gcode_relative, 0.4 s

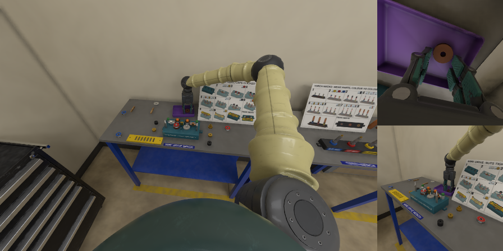R 809 -521 33, 0 0 -100, -52 -85 0, 43. Base. Head -35 45. Camera 118 -48 702, 58 -40 -71, -57 -82 0

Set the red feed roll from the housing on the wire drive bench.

G91 G1 X-12.7 Y17.8 Z53.7 A-0.5 B0.1 C-1.5 S43.2
